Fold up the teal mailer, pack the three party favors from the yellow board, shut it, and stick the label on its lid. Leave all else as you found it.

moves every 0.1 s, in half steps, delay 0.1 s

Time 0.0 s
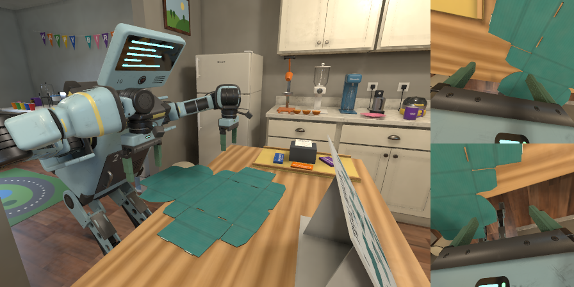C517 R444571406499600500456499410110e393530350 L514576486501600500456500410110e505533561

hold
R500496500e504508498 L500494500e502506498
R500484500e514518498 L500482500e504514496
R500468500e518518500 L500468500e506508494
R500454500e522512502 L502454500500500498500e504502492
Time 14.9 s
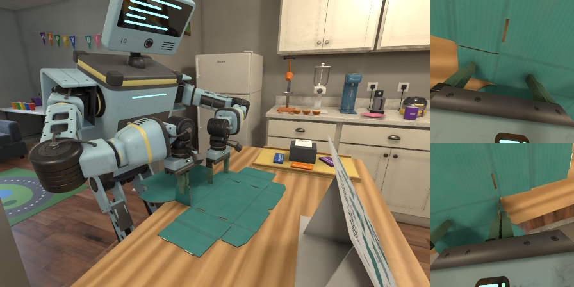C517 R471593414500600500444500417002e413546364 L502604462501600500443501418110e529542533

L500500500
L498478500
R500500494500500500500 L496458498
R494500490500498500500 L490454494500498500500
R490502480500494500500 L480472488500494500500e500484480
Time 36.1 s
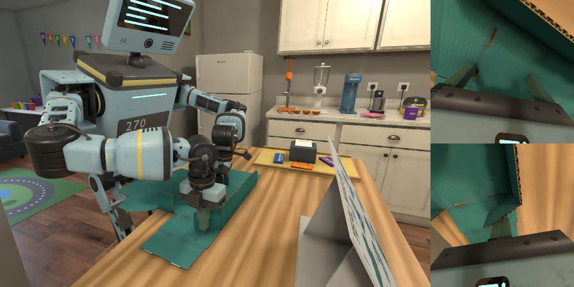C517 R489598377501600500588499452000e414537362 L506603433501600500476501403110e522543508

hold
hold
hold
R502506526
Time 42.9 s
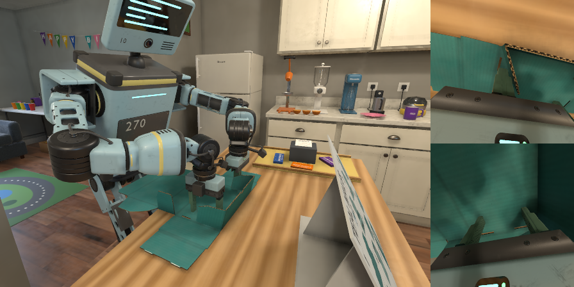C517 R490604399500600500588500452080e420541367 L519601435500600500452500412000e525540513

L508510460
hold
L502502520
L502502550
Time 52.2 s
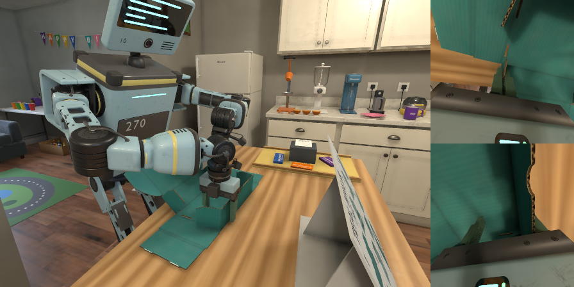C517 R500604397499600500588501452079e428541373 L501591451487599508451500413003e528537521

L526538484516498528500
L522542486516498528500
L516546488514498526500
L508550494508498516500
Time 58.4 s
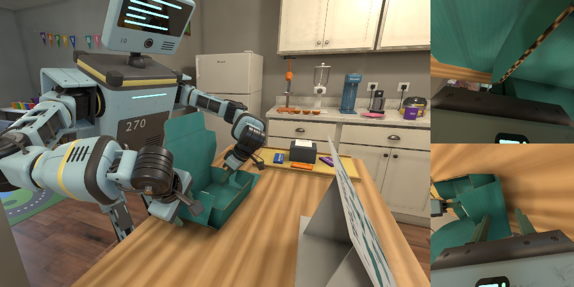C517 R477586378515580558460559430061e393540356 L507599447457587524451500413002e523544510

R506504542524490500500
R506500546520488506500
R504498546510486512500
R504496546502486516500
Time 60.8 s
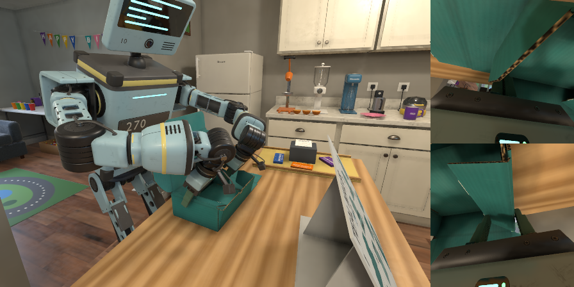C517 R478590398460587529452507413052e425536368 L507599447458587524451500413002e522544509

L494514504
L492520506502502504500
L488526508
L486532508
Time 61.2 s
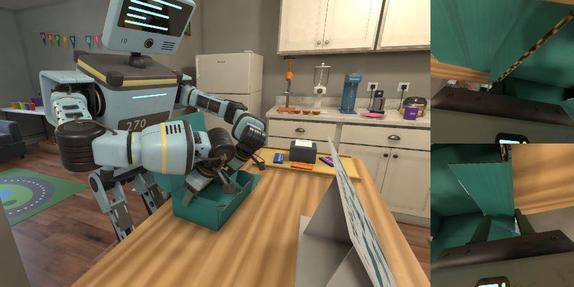C517 R478590398460587529452507413052e425536368 L507599447457587524451500413003e522544510

L486532510502502506507
hold
hold
hold
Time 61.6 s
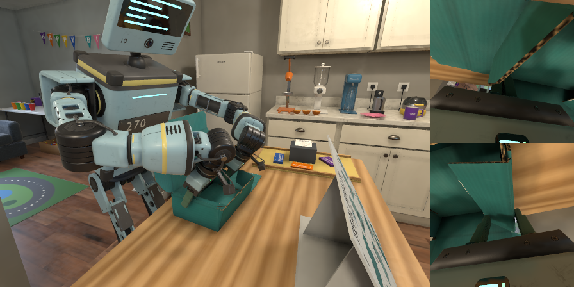C517 R478590398460587529452506413052e425536368 L507600447459588523451500413003e522544510

hold
hold
hold
hold
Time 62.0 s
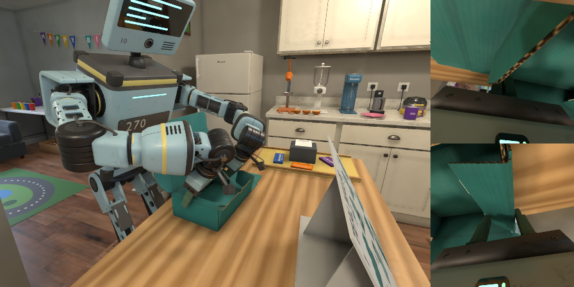C517 R478590398460587529452506413052e425536368 L507600447459588523451500413003e523544510

hold
hold
R506488502526502480504
R508472502550504460500e430514463
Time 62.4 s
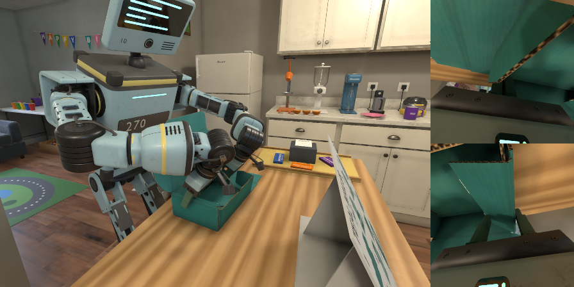C517 R478590399461587530452509413054e425536368 L507600447459588523451500413003e523544511

R506470490558506452500e416522461
R508478484550506458500
R504500496510502492500
R502512510468498528500
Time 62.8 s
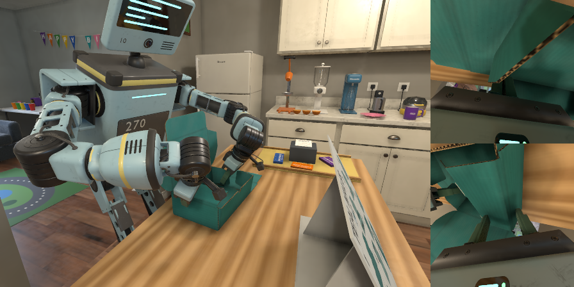C517 R479585397487577562458552426056e410541362 L507600447459588522451499413003e523544511

R500522516448496544500
R496530510446496544500 L492522506
R492540504456498534500
R494544500470500524500e540498526
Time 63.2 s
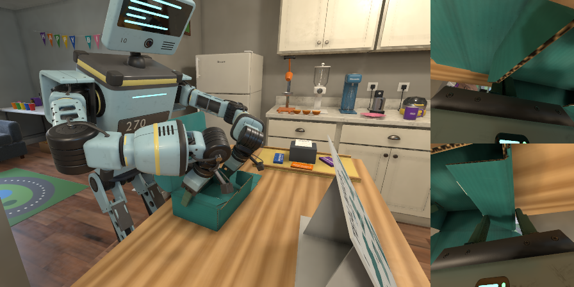C517 R478590399463587532451511413057e422537367 L507600447459588523451500413003e522544510

R496530496484500512500
R500510496494500504500
hold
hold
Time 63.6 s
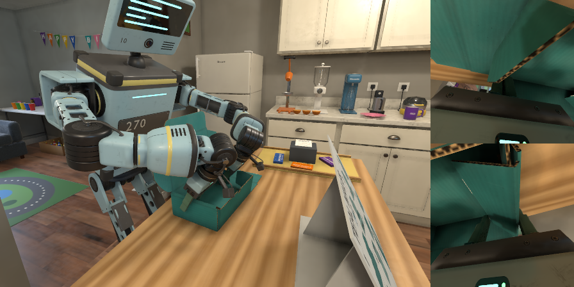C517 R477594399456587523451498413056e427536370 L507600447459588523451500413003e522544511

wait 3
R500504500
hold
hold
R502502500
hold
R496510494
R484524484500502500500
R480528478500504500476
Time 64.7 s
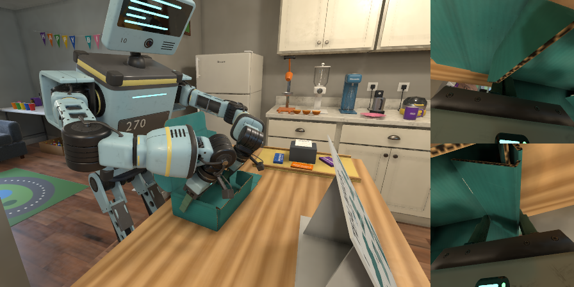C517 R476596399456587523451498413056e427537370 L507600447459588523451500413003e522544511

R486522480
R494512486500500502460
R496508488500500502472
R494504488500500502480
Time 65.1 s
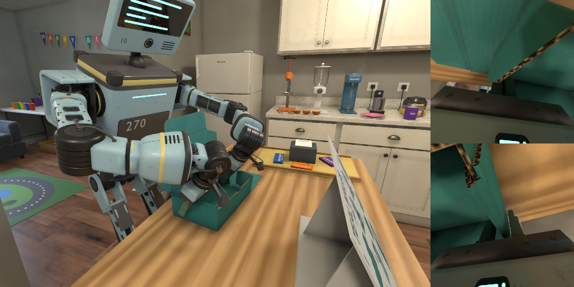C517 R474599396457587523450498413020e423538368 L507600447459588523451500413003e522544511

R496500490
R498498494
hold
hold
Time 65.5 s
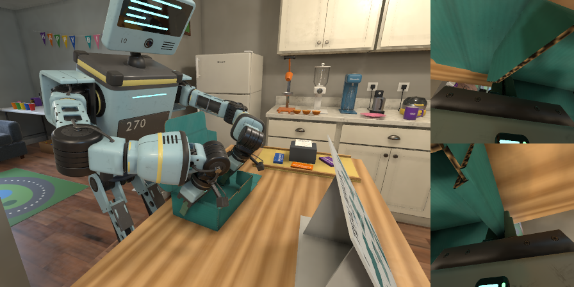C517 R474598395458587524450499414009e422538368 L507600447459588522451499413003e523544511

hold
R500504498
R500506500
R500512500
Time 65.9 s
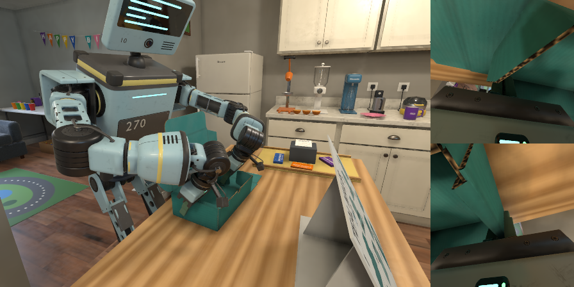C517 R474599395457587523449499414009e423538368 L507600447459588523451500413003e523544511

R500516502
R500522502500500504500
R498530502
R496536502
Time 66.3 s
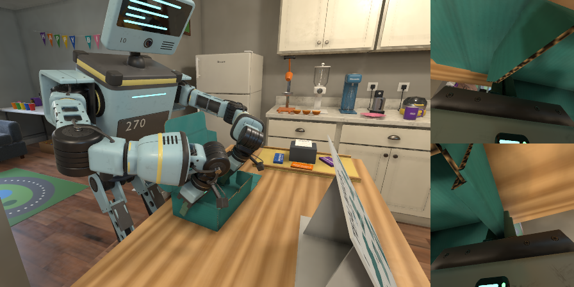C517 R474599395457587524449499414009e423539368 L507600447459588523451500413003e522544510

R496542504
R494548504
R494552504500500504508
R492552504
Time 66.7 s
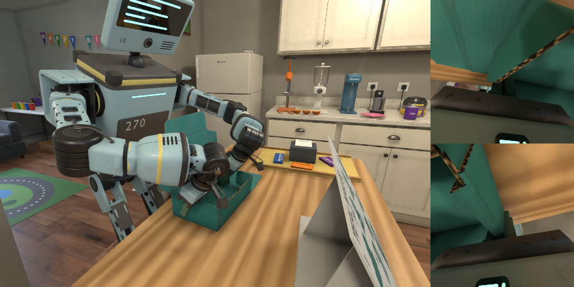C517 R474600395459588523450499414009e423539368 L507600447459588523451500413003e522544510

hold
R488538508
hold
hold
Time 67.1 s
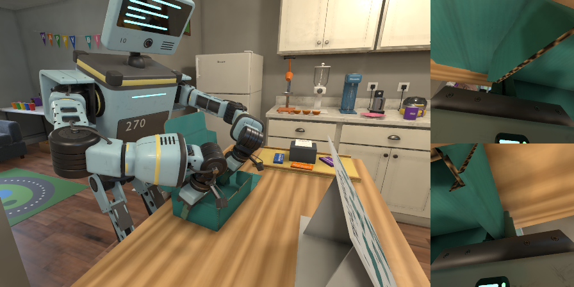C517 R474602395462590520450498414009e421539367 L506600447459588523451500413003e522545510

hold
R492522504508500516510
R498510502508500516508
R498502500
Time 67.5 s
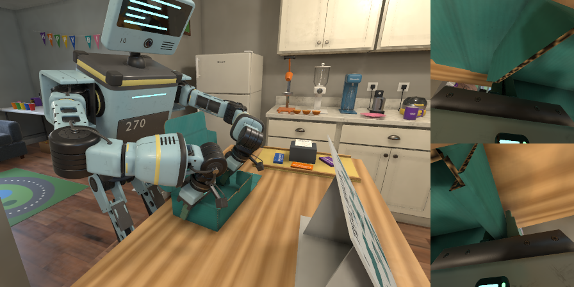C517 R474601395462590521450498414019e421539367 L506601447459588523451500413003e522545511

R500498500
R502496500
R502496502506498510495
R500498500504498508500
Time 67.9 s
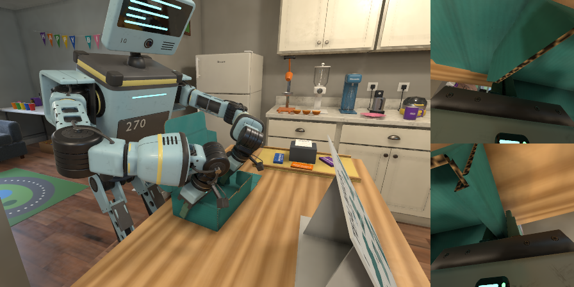C517 R474600395459588522450498414012e422539368 L506601447459588523451500413003e523545511

R500498498502500506494
R500498498
R500498498
R500498498
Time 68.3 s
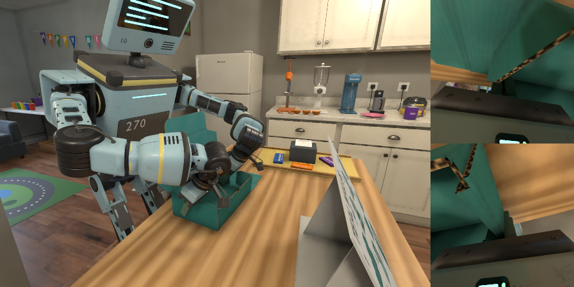C517 R474599395457587523450498414009e423539368 L506601447459588522452499413003e523545511

hold
hold
hold
R502506500 L496512504506502508510
R502508502 L500506502506502508506
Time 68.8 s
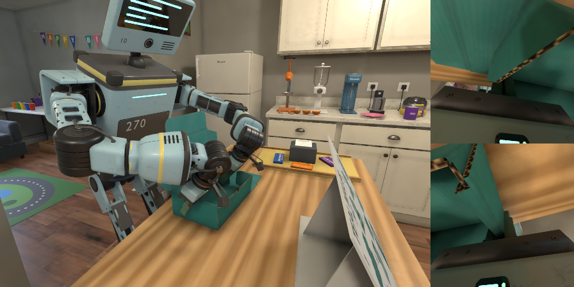C517 R474598395457587523450498414009e423539368 L506601447458588522452499412003e523545511

R502512504 L502504502
R502516504
R500520502500498502500e506502504 L498508502504502506500
R498526502 L498508500
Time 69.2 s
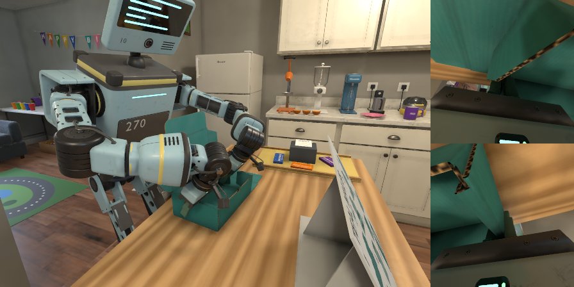C517 R474599395457587523449498414009e423539368 L506600447458588523451499413008e523545511

R496534504
R496540504 L500508500
R494548506500498504508
R492552506
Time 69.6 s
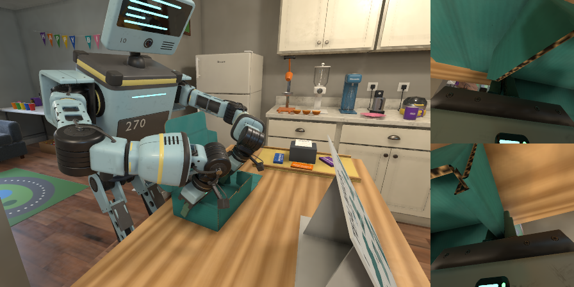C517 R475600395458588523449498414010e423539368 L506600448457587524451500413008e522545510

R490550508
hold
hold
hold
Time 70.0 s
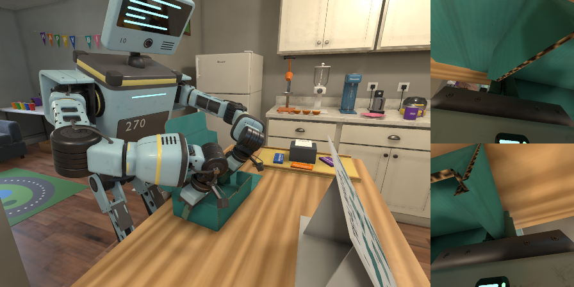C517 R475602394463591520449499414010e422539367 L506600448457587524451500413008e522545510

hold
hold
hold
hold
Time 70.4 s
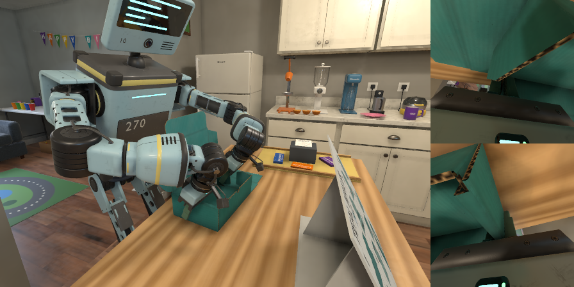C517 R475602394463591520449498414009e422539367 L506600448457587524451500413008e522545510

hold
hold
hold
R486532510508498518490 L500508498502502504514
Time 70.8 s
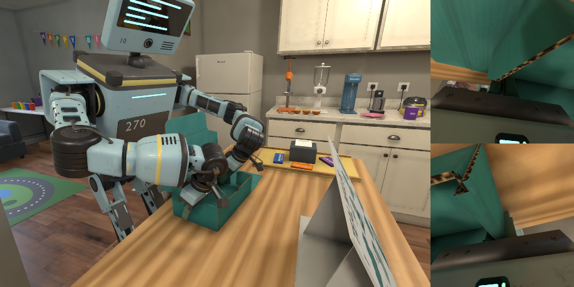C517 R475602394463591520449498414009e422539367 L506600448457587524451500413008e522545511

R486526510 L498510498
L494508490
R486524510 L492506484
L496498486
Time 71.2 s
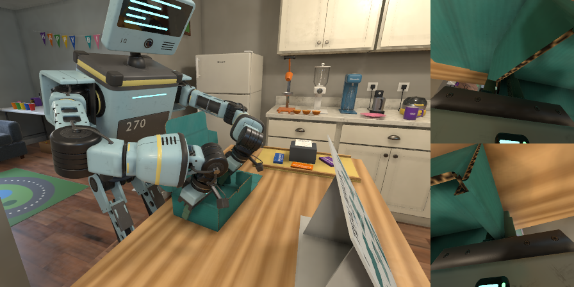C517 R475602394463591520449498414009e422539367 L505600447458588523451500413022e522545510

L506486492
L522456488
L536430480
L546420482e504436478
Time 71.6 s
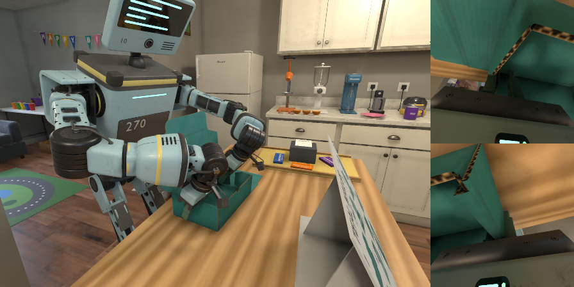C517 R475602394463591520449498414009e422539367 L507596445457587524451500413022e522543507

L550426492500500498500e508430490
L556450524494500488500e524450536
L558482558488500480500e537474582
L557502578486500476500
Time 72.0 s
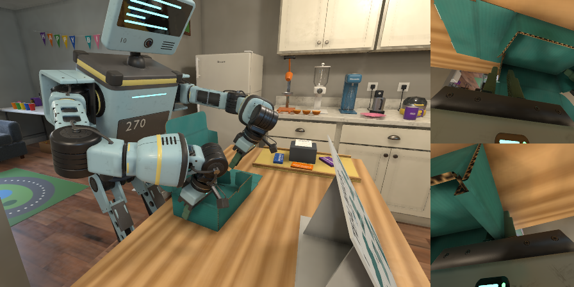C517 R475602394463591520449498414009e422539367 L517580444460589523451500413022e524530507

L555508580486500474478
L553516580486500474500
L549522580486500476500
L539540574486500476500
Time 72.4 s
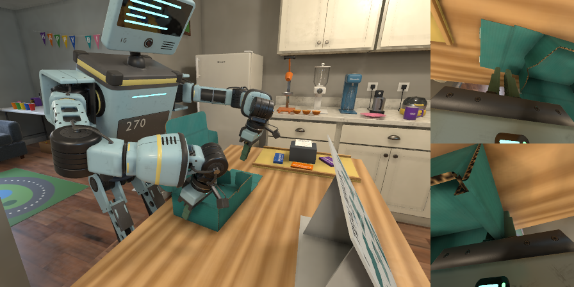C517 R475602394463591520449498414009e422539367 L529581462478597513450500413003e531529531

L529558568486500476500e497512596
L518572558488500480500e491518582
L512574546490500484500e489522564
L506568526494500490500
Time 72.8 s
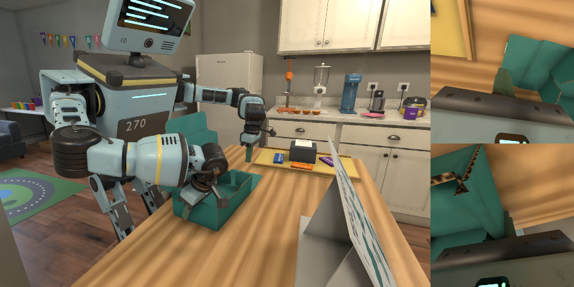C517 R475602394463591520449498414009e422539367 L535593477495600503450500413000e531531551

L502556512
L502534500
L502518498
L502510498
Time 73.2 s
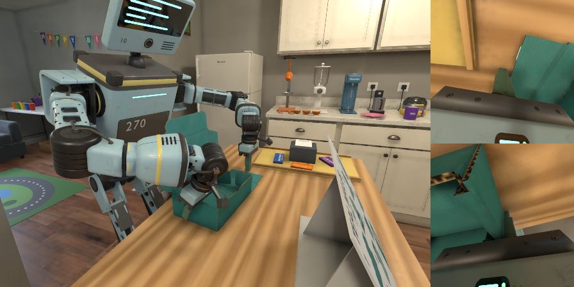C517 R475602395463591520449498414009e422539367 L535604481499600500450500413000e529536556

L502514498
hold
hold
L498510490
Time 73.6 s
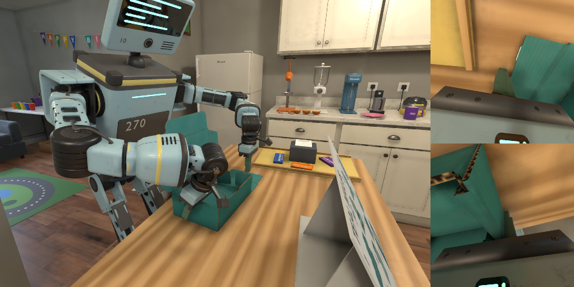C517 R475602395463591520449498414009e422539367 L535604481500600500450500413000e529536556

L494508482
L492506478
L494504482
L496492488
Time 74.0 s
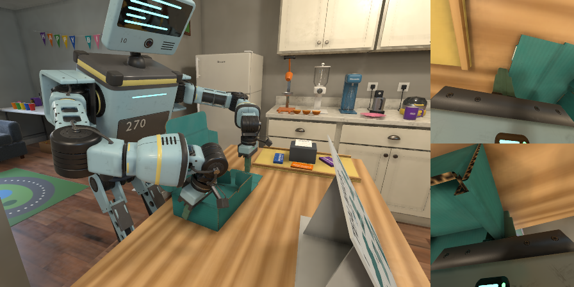C517 R475602395463591520449498414009e422539367 L534604479500600501450500413000e530536554

L496476490
L494460486
L490450478
L482446464
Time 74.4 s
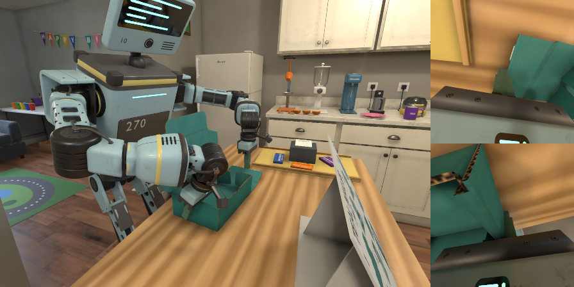C517 R475602395463591520449498414009e422539367 L534598477500600501450501413000e530535553

L478448458e506476466
L496462486
L518484522498502502500
L530532542494502504500
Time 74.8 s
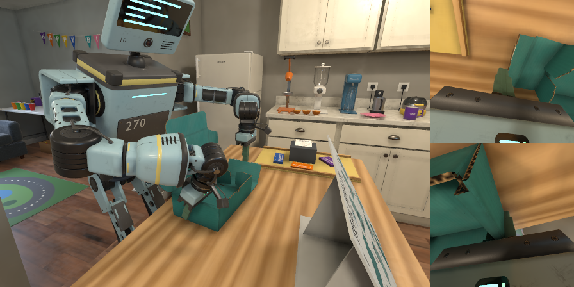C517 R475602395463591520449498414009e422539368 L531589473499600501450500414000e531530549

L526572540490500506500
L514578522484498510500
L504554502480498510500
L492524484480500512500
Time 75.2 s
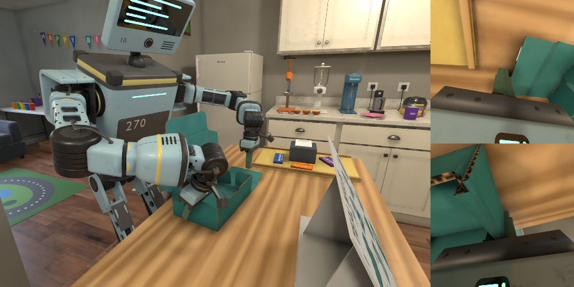C517 R475602395463591520449498414009e422539367 L536601481494599491450489414000e529535559

L486500470480500512500e498504508
L482476460480500512500
L482460456480500512500
L476454440480500512500
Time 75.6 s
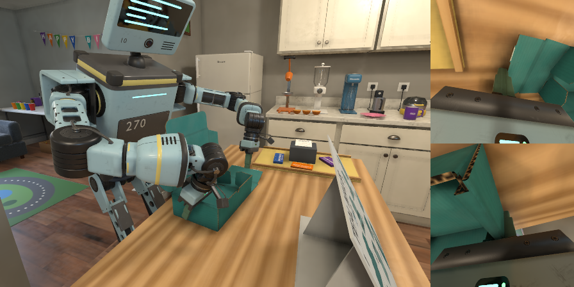C517 R475602395463591520449498414009e422539367 L533601477487597479451475416000e528537563

L473462428482500512500
L475470432486502516500
L478470442488504520516
L480472450488506522500
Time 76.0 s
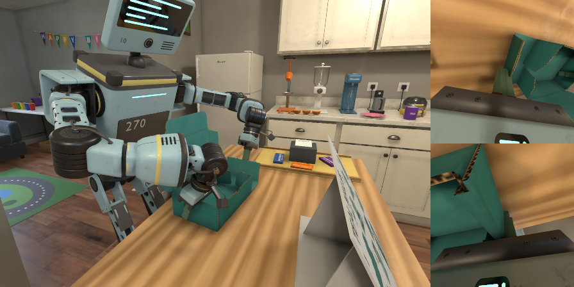C517 R475602395463591521448498414009e422539367 L528591463476591467454459421000e529537558

L482478458486506522534
L482484468484506522500
L480488472484508524532e498512488
L476496476486508524500
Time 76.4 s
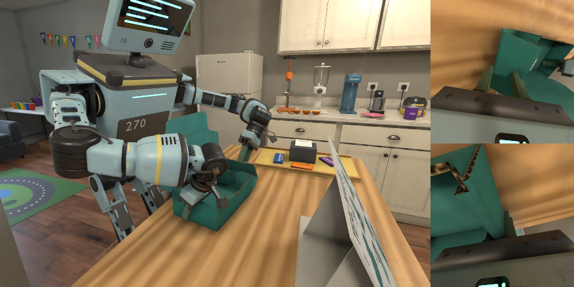C517 R475602395463591521449498414009e421539367 L524586456460582459458444428046e529540553

L474500476486508522513
L468502474490510520500
L462498472496512518500
L460496472504514514500
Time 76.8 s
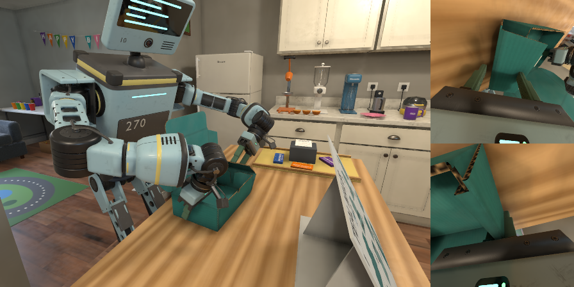C517 R475602394463591520449498414009e422539367 L518586450445571456463432437066e528544550

L462494474512514510500
L464496478520514506500
L468500480528512500493
L472508484546510488500
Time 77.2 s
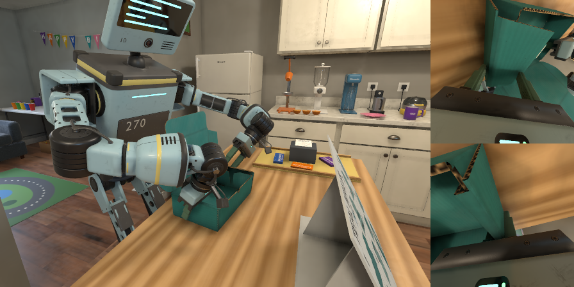C517 R475602394463591520449498414009e421539367 L509584445437571469462436433066e528545539

L476514488562510478496
L482522494568508473500e487452388
L488530500566504473500e479460394
L496538504550502478500e475482418
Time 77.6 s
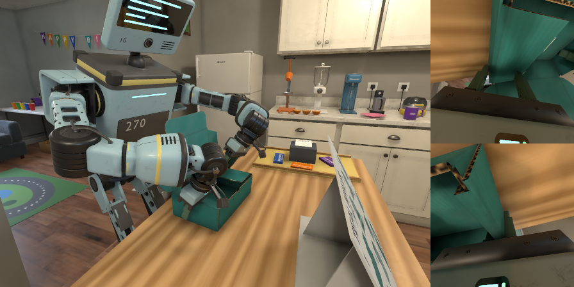C517 R475602394463591520450498414009e422539367 L505587443448585507451477416057e527536519

L500544506534502486500e476502448
L508544514518500492500
L512540522506500498475
L514528520
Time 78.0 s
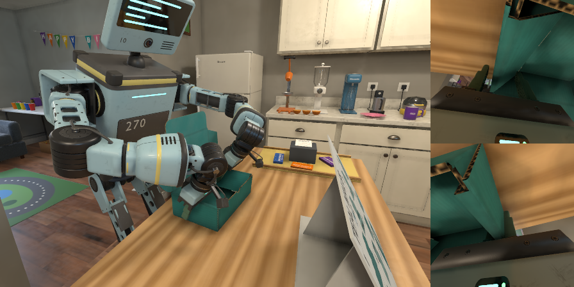C517 R475602394463591520450498414009e422539367 L505594445456586525449499414057e523535506

L512518514500500500462
L510508510
L512508514502500498483
L510506510
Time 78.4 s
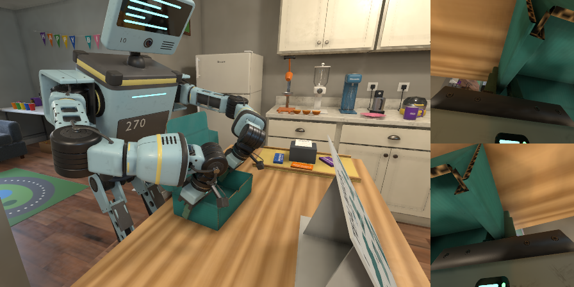C517 R475602395463591520449499414009e422539368 L506597448455586524449498414015e524537509

L506504502
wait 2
L504506498
L502510496
L502514496
